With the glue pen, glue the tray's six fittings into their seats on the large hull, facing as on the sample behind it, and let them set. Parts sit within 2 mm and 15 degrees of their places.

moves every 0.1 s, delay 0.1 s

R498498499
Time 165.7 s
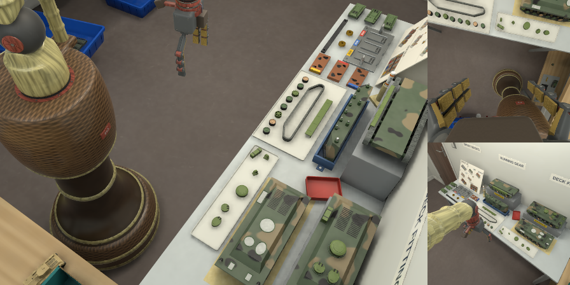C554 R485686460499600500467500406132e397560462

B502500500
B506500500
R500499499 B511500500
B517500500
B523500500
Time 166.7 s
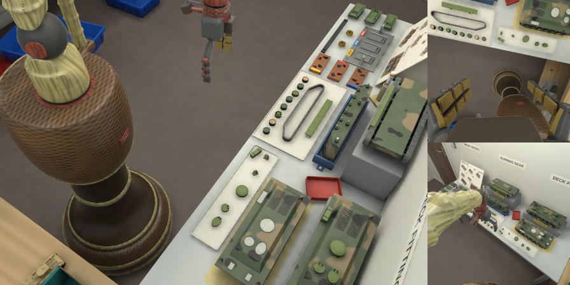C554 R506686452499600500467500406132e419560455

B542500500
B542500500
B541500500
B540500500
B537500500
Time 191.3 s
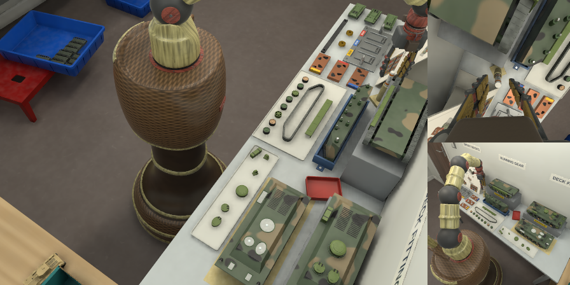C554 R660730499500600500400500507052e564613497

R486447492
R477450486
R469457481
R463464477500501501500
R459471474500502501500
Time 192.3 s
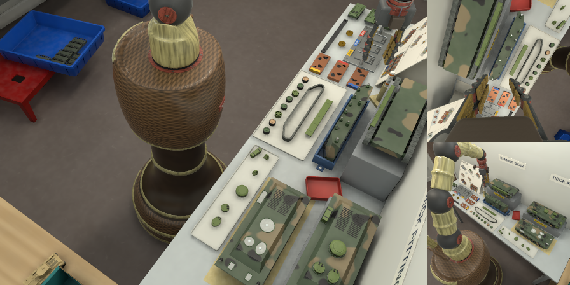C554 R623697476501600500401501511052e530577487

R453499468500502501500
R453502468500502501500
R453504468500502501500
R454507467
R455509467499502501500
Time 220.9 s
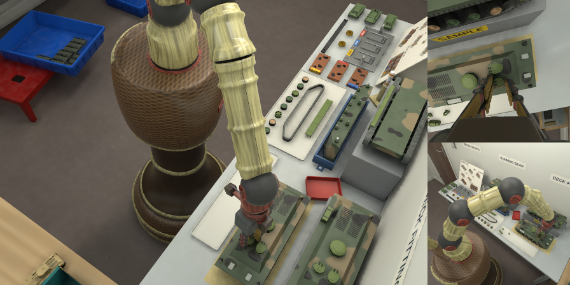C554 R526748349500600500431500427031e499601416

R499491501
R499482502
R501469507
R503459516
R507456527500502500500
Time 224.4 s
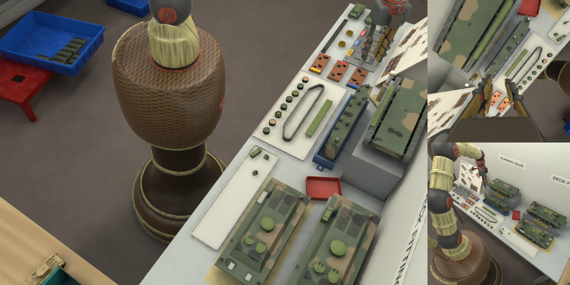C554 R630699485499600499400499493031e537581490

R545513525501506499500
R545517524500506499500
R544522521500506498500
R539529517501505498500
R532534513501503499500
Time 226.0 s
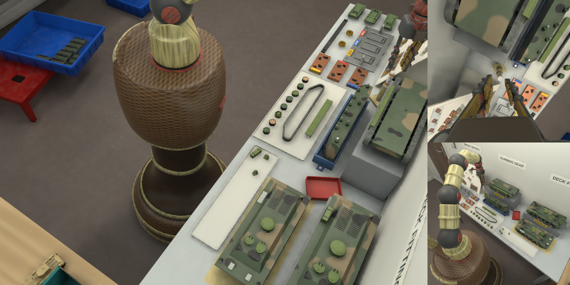C554 R661724500500600500400500507031e564611497

hold
R497498498
R497498497
hold
hold
hold
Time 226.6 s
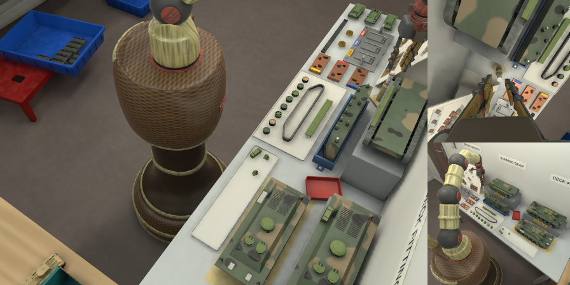C554 R661724499500600500400500507031e564611497

R498498500500500500505
hold
hold
hold
hold
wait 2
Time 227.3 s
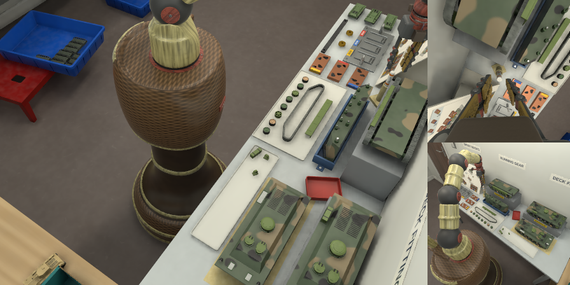C554 R661724499500600500400500507036e564611497

hold
R498505500
R497513500
R497522500
R498525500
R498523499
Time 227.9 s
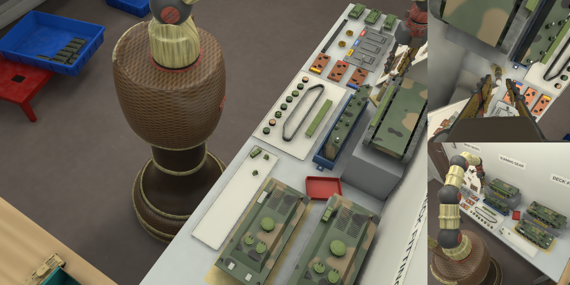C554 R660733499500600500400500507036e566616497

R499517499
R498510499
R498504500
R498501500
hold
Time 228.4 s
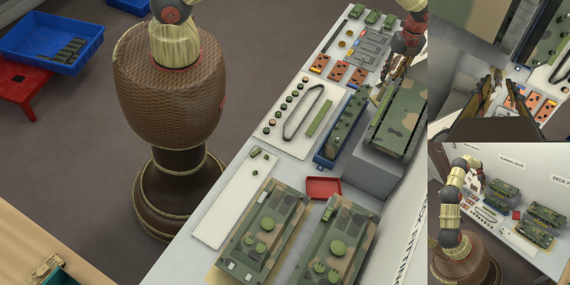C554 R660740499500600500400500507036e567619497

hold
R499498499
hold
hold
R498498499500500500477
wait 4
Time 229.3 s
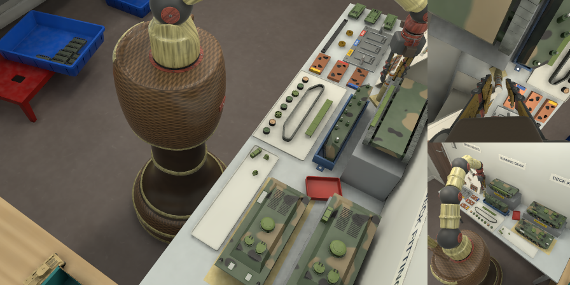C554 R660740499500600500400500507029e567619497

hold
hold
R498497500500500500497
R498493500
R498486500
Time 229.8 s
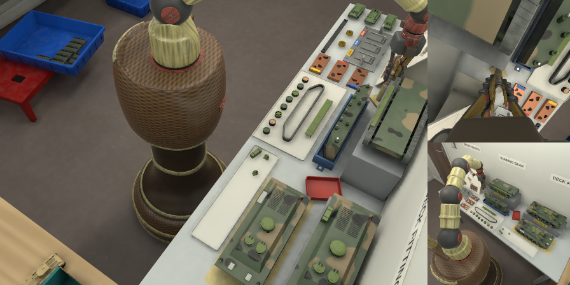C554 R660740499500600500400500507014e567619497

R499473499
R499458499
R495447498
R489442495500500500496
R480445489500500500508
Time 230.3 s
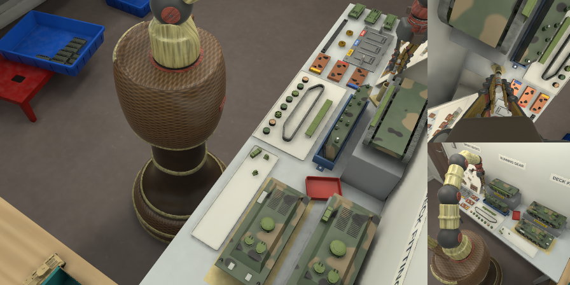C554 R659721499500600500400500506014e560605497

R466453482
R456463475
R451469470
R449476467
R450481465
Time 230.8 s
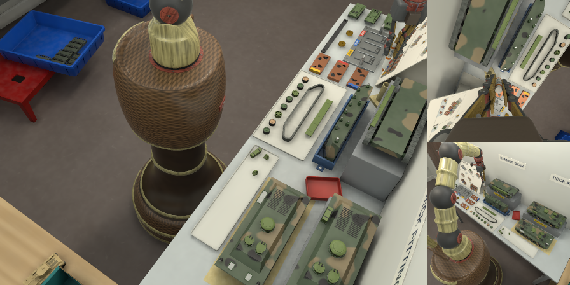C554 R636698485502600500400502507014e540583490

R450485463
R450487462
R450489460
R451490458
R451492457
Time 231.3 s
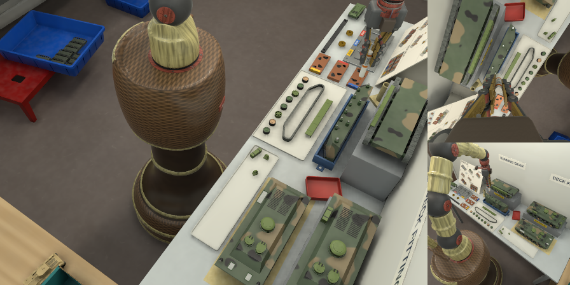C554 R613692466501600500400501507014e520571483

R452494456
R454495455
R455496454
R456497453
R457498452
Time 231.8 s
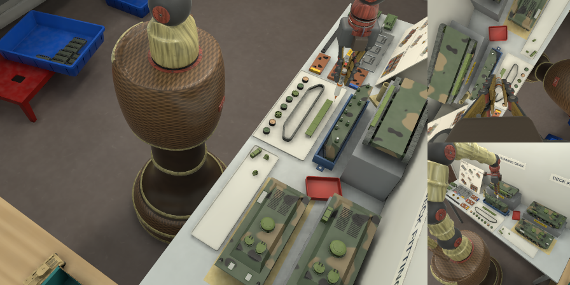C554 R588690443501600500400501507014e504565477

R458499451
R459499450
R460501449
R461502448
R463503447
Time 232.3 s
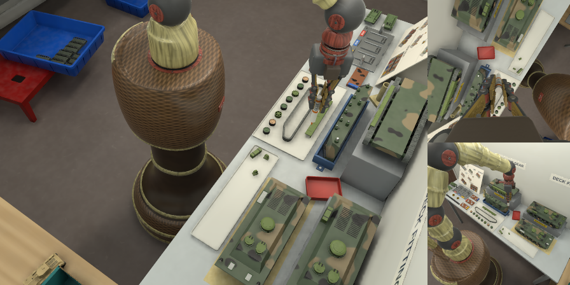C554 R567690416501600501400501507014e497564470

R464503447
R465505447
R466505446499500501500
R468507446
R469508445
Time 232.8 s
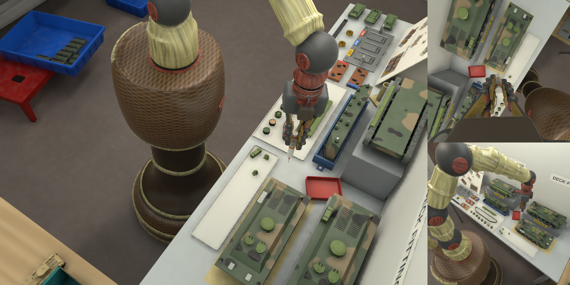C554 R549693387501600501400501507014e495568456

R471510445
R472511445
R474513445
R476516444
R478520445
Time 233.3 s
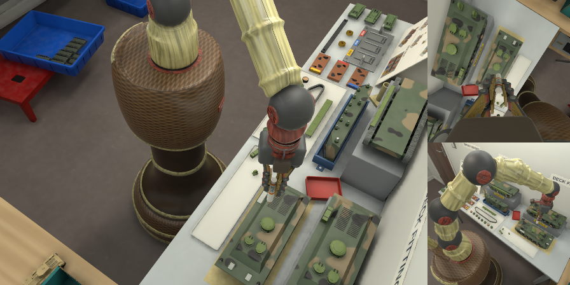C554 R534699356501600501400501507014e495579435

R480524446
R483529450
R486535456
R490536468498500501500
R494531482
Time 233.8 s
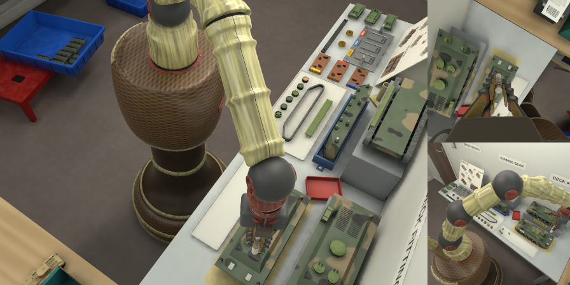C554 R526715329501600501400500507014e495597415

R497522493
R499514500
R499508502
R500504501
hold
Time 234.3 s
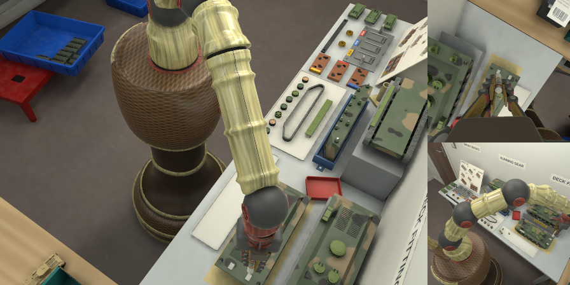C554 R525725326500600500400500507014e496601411

hold
R499498501
hold
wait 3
R500498503
R501498503
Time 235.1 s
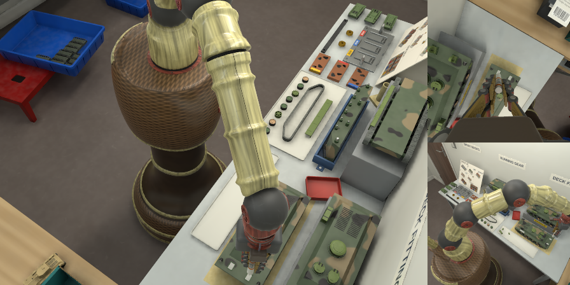C554 R525725326500600500400500507014e496601411

hold
hold
R499498502
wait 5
R499502502
R498507502
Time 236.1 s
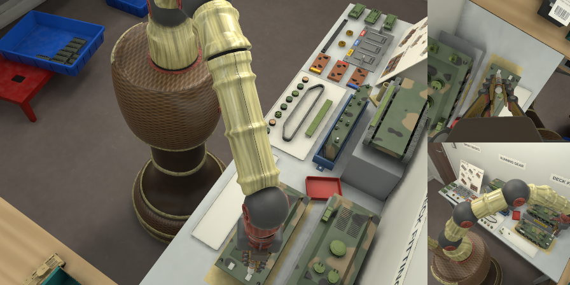C554 R525725326500600500400500507014e496601411

R498510502
R498509502
R499505502
R499500502
R498494503
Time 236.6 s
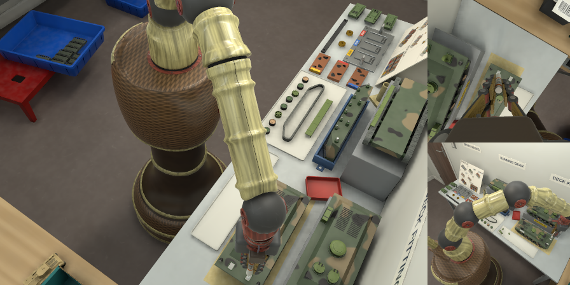C554 R525730326500600500400500507014e496603410

R495491505
R488490509
R480491513
R477497516
R478502515
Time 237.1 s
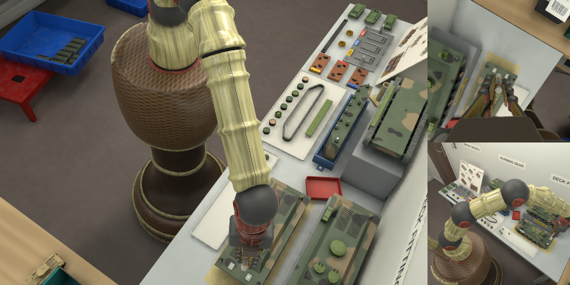C554 R519727330500600499400500507014e492597414

R485506510
R493506505
hold
hold
R499492503
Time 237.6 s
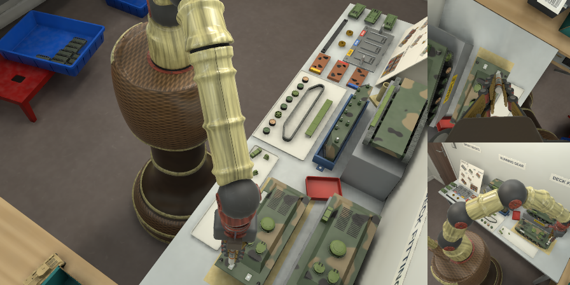C554 R513730334500600500400500507014e490597415

R500486507
R503483520
R507485534
R511490543
R515495547501500500500
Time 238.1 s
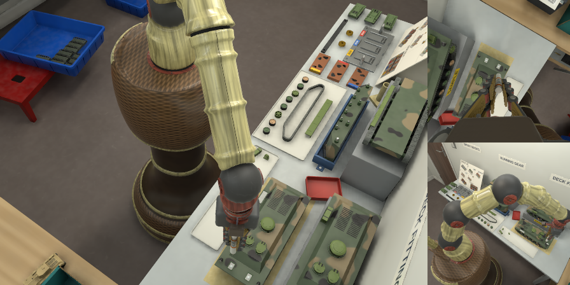C554 R516724344500600499400500507014e491588424

R517498548
R519500546
R521501545
R523502545
R525503544
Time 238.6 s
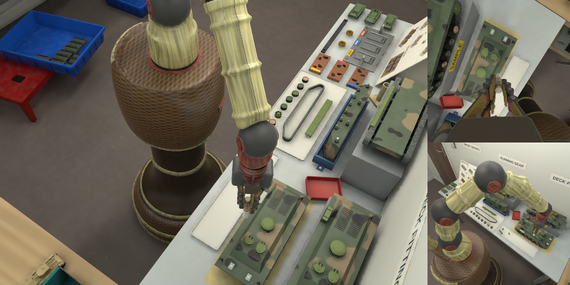C554 R526725369499600499400499507014e495581438

R525505541
R522506532
R517506523501500499500
R509506512
R502505505
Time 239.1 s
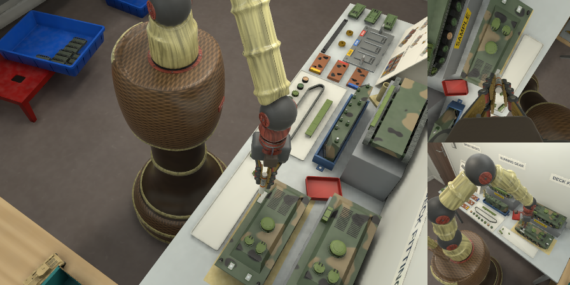C554 R538729386499600500400499507014e501580443

hold
R499499501
hold
hold
R500491502
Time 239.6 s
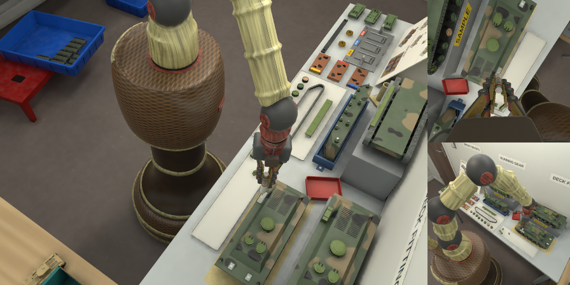C554 R538730386500600500400500507014e501581443

R500481503
R501467508
R503456515
R506452524
R509453531
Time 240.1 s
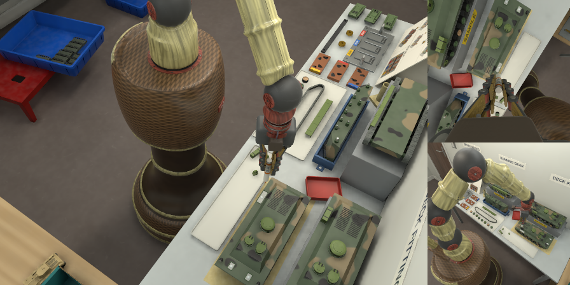C554 R539712392500600500400500507014e495571455

R513456535
R515459537
R517463539
R519466541
R522469543
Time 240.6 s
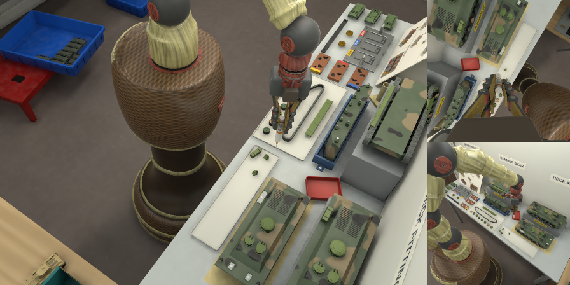C554 R548692412500600499400500507014e488562474

R524471544
R526474544
R528477543
R530480543
R532482543501500499500
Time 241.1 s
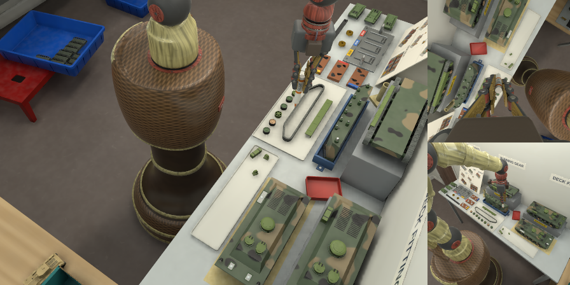C554 R563679436499600499400499507014e485559484

R534485542
R536488542
R538490540
R539493539
R541496538
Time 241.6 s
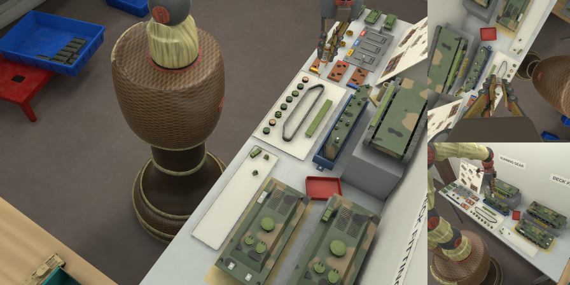C554 R583673458499600499400500507014e492559487

R542500537
R543503535
R544505533
R545508531
R545511529
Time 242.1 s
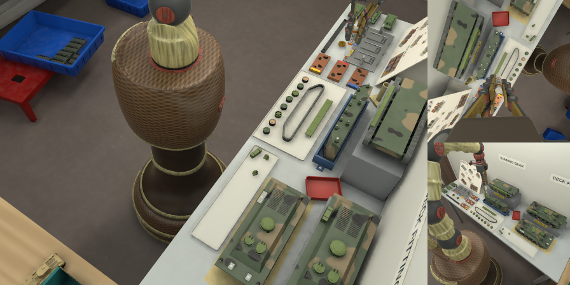C554 R607675477499600499400499507014e511565489

R545514526
R546517524
R546520523
R545523521
R544527518
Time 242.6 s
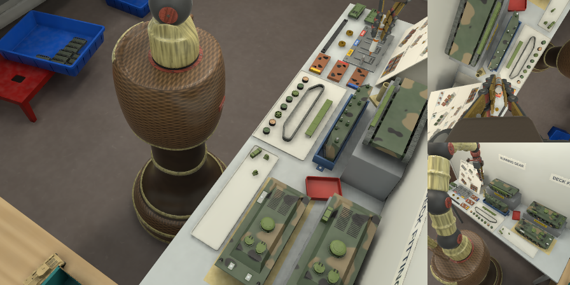C554 R632685491499600500400499507014e534578493

R543530516
R541534514
R538537512
R534542509
R529545506
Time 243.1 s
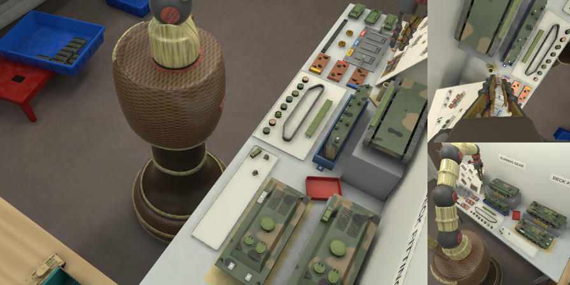C554 R654704499499600500400499507014e556598497

R519549503
R510550501
R503548500
R500544500
R498535499
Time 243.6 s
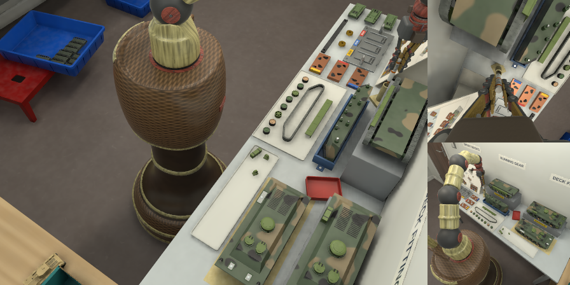C554 R661731500499600500400499507014e565615497

R498526499
R498516499
R498509500
R498503500
hold
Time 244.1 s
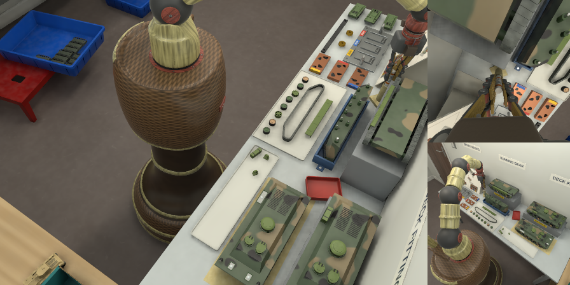C554 R661740500500600500400500507014e567620497

hold
R499499499500500500540
R499499499500500500540e506504499
R499499500500500499540e505505500
R499498500500500499540e504506500
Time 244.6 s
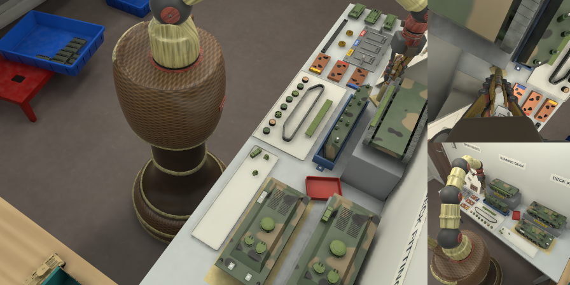C554 R661740500500600500400500507017e568619497

R498497499500500500539e504507500
R498497499
hold
hold
hold
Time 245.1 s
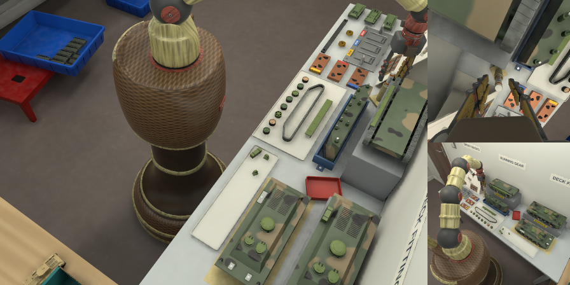C554 R661740500500600500400500507057e568619497

hold
R498496499
R498490499
R498481499
R498466499
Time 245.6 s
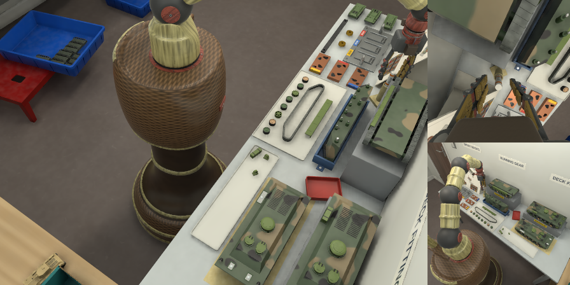C554 R661736500500600500400500507056e567617497

R497454498
R493447492
R487448485500499500500
R480452477500497500500
R474458472500496501500
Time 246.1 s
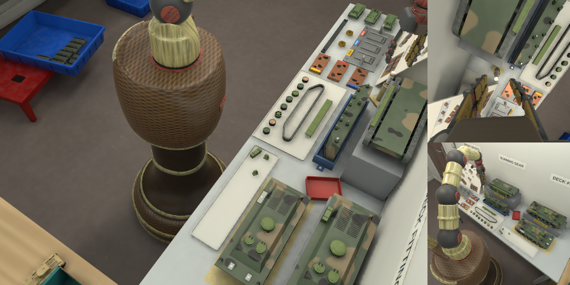C554 R656711494501600500400501504056e557600494

R468466468500495501500
R464473466500494501500
R460480466500493501500
R457485466500492501500
R454491466500491501500
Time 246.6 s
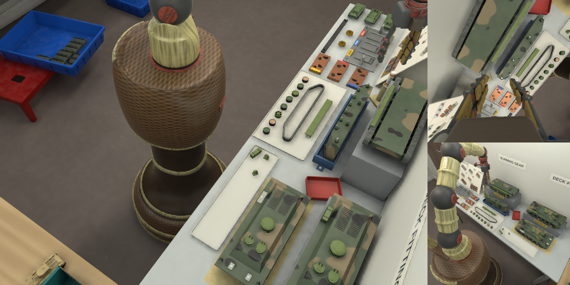C554 R636698476501600500400501492056e541583486

R454496467500492501500
R453501469500492501500
R452505471499492501500
R451509472499492501500
R451512474500492501500
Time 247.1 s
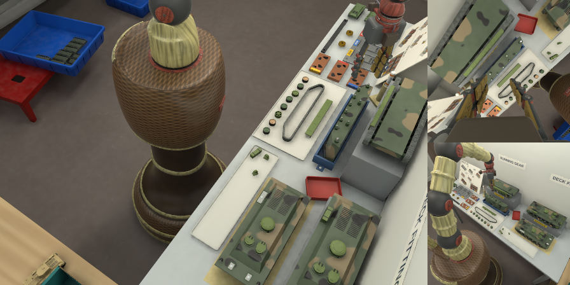C554 R611700459501600500403501477056e524573481

R451515476500492501500
R452518478500492501500
R453520479499492501500
R453523481499492501500
R453525483500491500500
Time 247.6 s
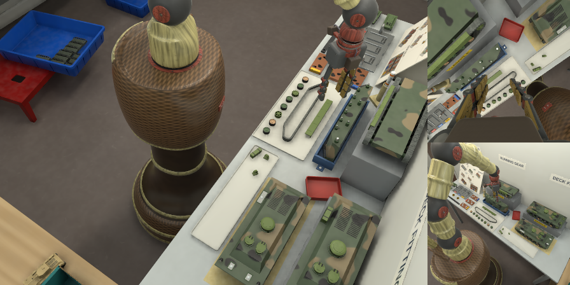C554 R586711447500600500407500462056e514570476

R453527485500492500500
R454528487499492501500
R455530488499492501500
R456532490500492500500
R457534492500492500500
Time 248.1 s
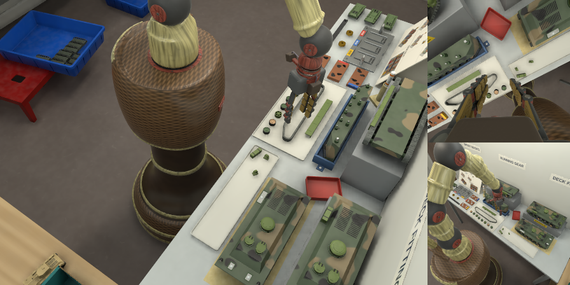C554 R561728440501600501414501448056e509572470

R459536493499492501500
R460537494499492501500
R462539496499493500500
R466539498499494500500
R474534499500496500500
